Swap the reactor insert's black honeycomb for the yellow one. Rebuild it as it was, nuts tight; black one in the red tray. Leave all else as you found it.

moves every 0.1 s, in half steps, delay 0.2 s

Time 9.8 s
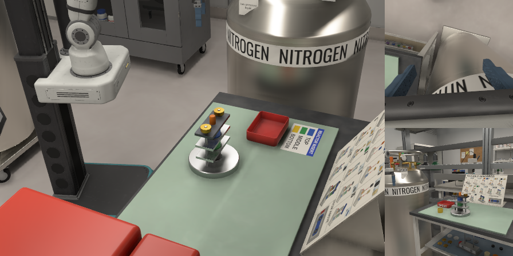C535 R500666663501600500512500599110e413575667

hold
B501500497
B503500488
B505500475
R501500498 B508500459
B511499444
B513499431
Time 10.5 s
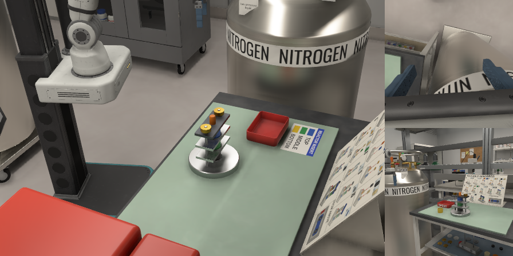C535 R502666658501600500516500599110e415575665

R501502498 B515498419
R501500498 B516497409
R501500496 B518496402
B518495396
B519493394
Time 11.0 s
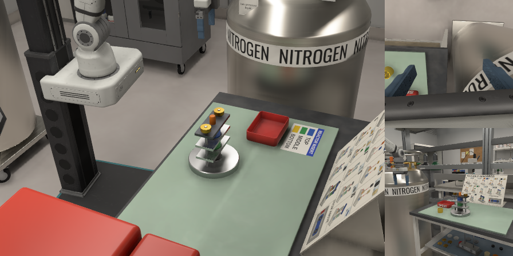C535 R505666633501600500534500594110e421575658

B519491398
B518492406
B516490416
B515486429
B512485438
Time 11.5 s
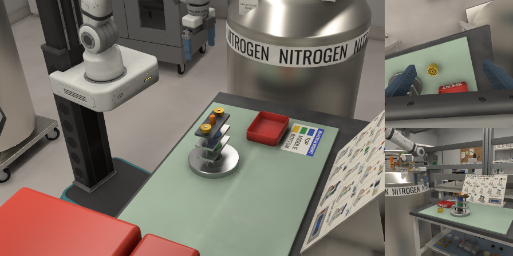C535 R497666590500600499565500576110e426575641

B511483448
B510481462
R501500498 B508481472
B505480482
R501500502
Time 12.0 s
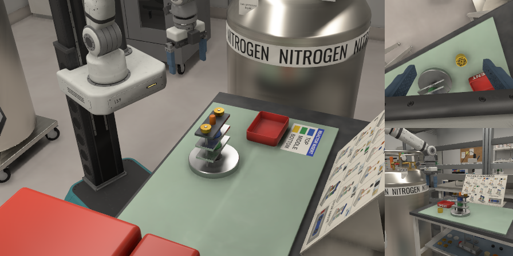C535 R488666571500600499576500565110e427575634

hold
R499500502
hold
hold
hold
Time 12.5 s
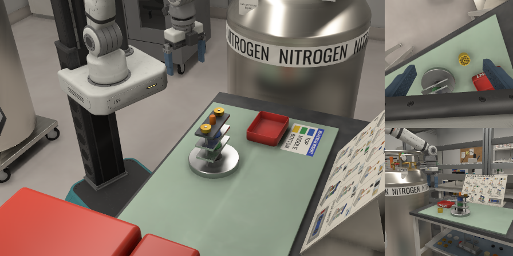C535 R488666571500600499577500564110e427575633

hold
R505496483500508500460 B500500500
R511492466500516500460
R516488448500526500460
R524486434500532500460
R527486424500534500460
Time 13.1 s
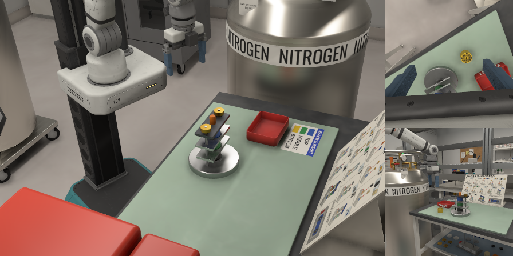C535 R489664567500600499582500557101e430576630

R524486426500536500460
R526488426500536500461
R527488424500534500500
R524490426500534500500
R522492434500532500500
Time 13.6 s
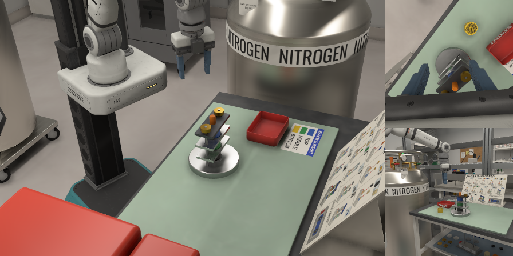C535 R496661546500600500596500527056e440583614

R518494449500526500500
R514496464498518499500
R507496481498508499500
hold
R498500499500500500500
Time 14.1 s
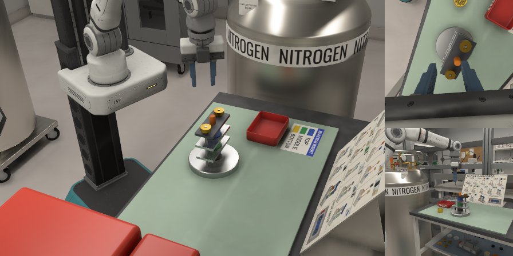C535 R501659532500600500600500505040e445589605

hold
R500500500500502500500
R501506496500508500500
R501512490500514500500
R499520481500522500500
R500526477500530500500
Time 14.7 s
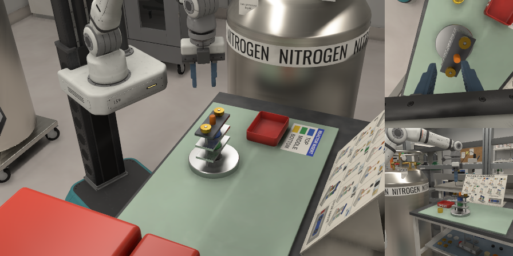C535 R501660531500600500600500500040e446590604

R501528475500534500500
R499528475500534500500
R499530475500534500500
R501528475498534499500
R501528475500534500500
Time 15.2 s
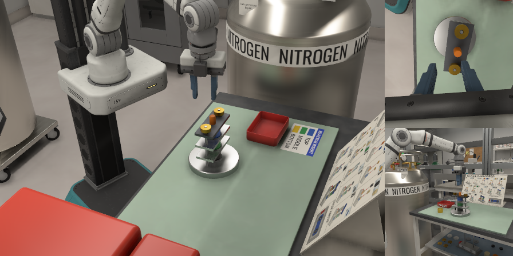C535 R501666525500600500597500474040e448594599

R499528475500534500500
R499530473499534502500
R501530475498534501500
R501538480500528500500
R500544485500520500500
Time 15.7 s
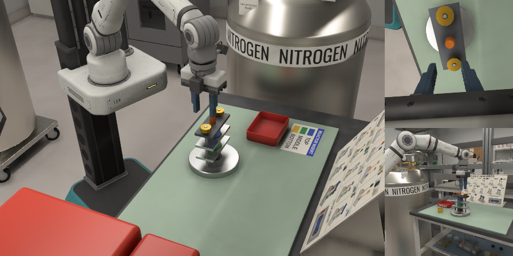C535 R501675517500600500581500442040e450600592

R500542492500512500500
R501532498
R498516501
R498504499
hold
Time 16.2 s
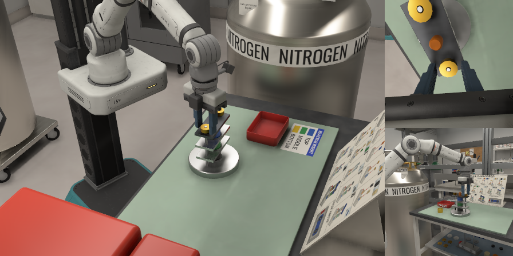C535 R501685514500600500573500432040e452604589

R500500500500500500476
hold
hold
R499498502
hold
hold
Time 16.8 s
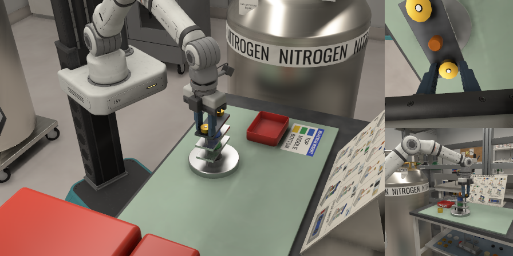C535 R501685514500600500573500432029e452604589

hold
hold
R500498500500484500500
R500498500500464500500
R500498500501434498500
R499498502501410498500
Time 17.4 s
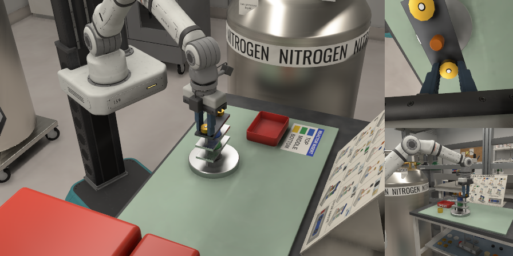C535 R501685514500600500581500441028e452604589

R499496502501400498500
R499496502501400498500
R499496502501400498500
R498496501501400498500
R498496501501400498500
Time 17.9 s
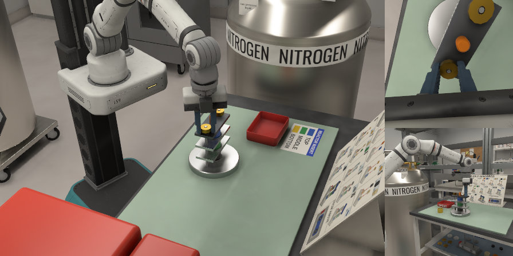C535 R501685514500600500597500526027e452603589

R498496501501400498500
R498496501501398498500
R498496501502398499500
R498496499502400499500
R498496499502400499500
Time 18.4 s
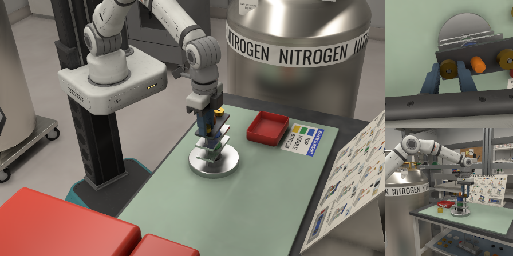C535 R501685514500600499544501590027e452603590

R496494499501400498500
R496494499500400500500
R496494499500400500500
R496494499500400500500
R496494499500400500500
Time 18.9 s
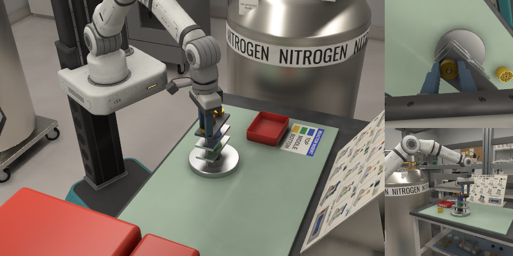C535 R501685515500600500446500584027e451603590

R496494499500400500500
R499494498500400500500
R499494498501400498500
R499494498501402498500
R499494498500410500500
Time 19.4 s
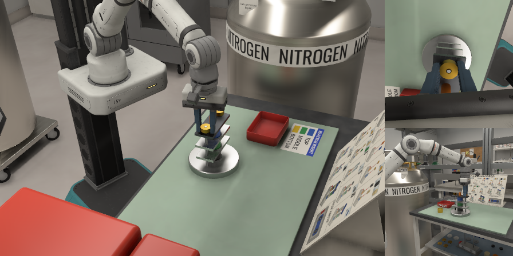C535 R501685515500600500400500506027e452603590

R499494498501444498500
R499494498501480498500
hold
hold
R499494498500528500510
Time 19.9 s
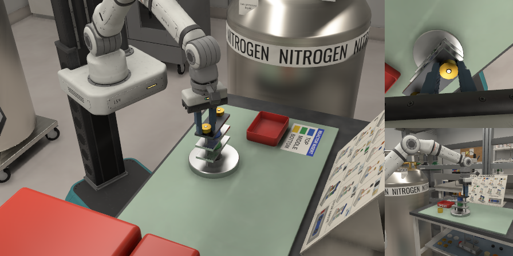C535 R501685515500600500407500463027e451603590

R499494498500558500509
R499494498500586500500
R500498500500604500500
R502500501500610500500
R499500502500610500500
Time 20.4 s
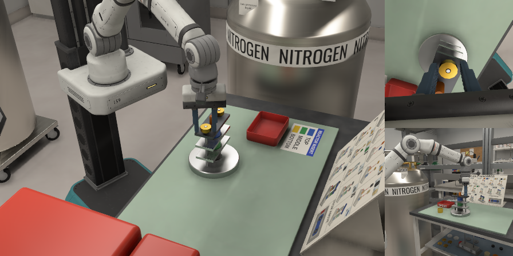C535 R501684514500600500402500521036e451603589

R498500501500612500500
R500500500499612502500
R500500500499610502500
R500500500500610500500
R499500502500612500500
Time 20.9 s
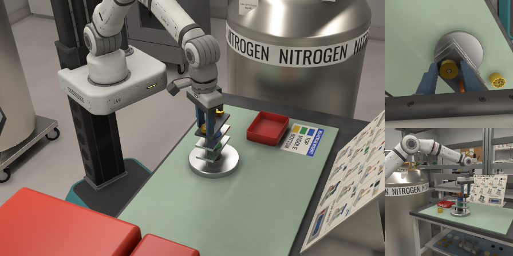C535 R501684514500600500468500595036e451603590

R500500500500612500500
R500500500500610500500
R500500500500610500500
R499498502502612501500
R499500502502612501500
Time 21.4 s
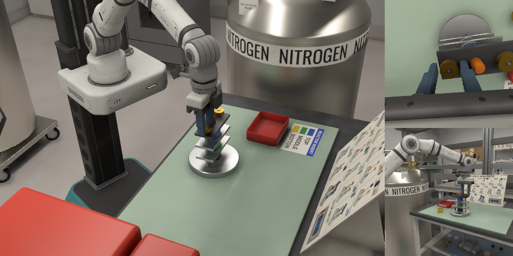C535 R501684514500600500566500575036e451603590

R500500500499612502500
R500500500499610502500
R500498500500610500500
R498498499500612500500
R498500499499612502500
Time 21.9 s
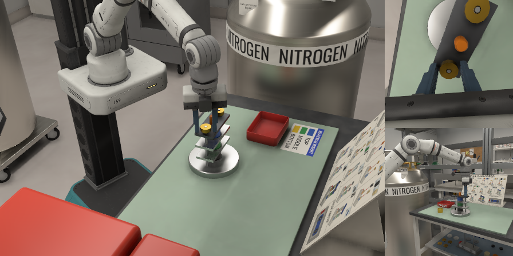C535 R501685515500600500598500481036e451603589

R500500500499610502500
R502500501500610500500
R499498502500612500500
R499498502500612500500
R500500500499608502500
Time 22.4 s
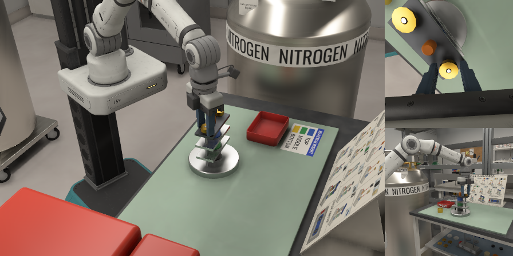C535 R501685515500600500543500410036e452603589

R500500500499592502500
R500500500500568500480
R500498500498524499500
R498500499498480499500
R500500500500436500500
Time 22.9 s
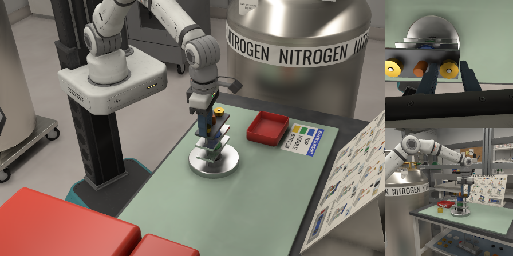C535 R501685515500600500464500407033e451603589

R500500500500404500500
R500498500500390500500
R499498502500388500500
R499498502501390498500
R499498502502390499500
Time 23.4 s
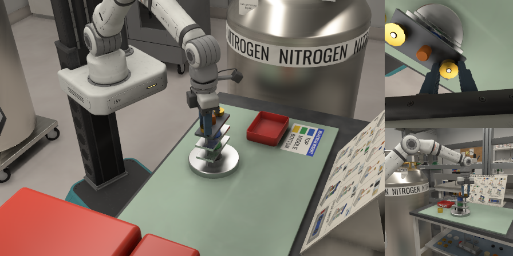C535 R501684514500600500537500407029e452603590

R499498502500388500500
R499498502500388500500
R499498502502388499500
R499498502502388499500
R499498502501390498500
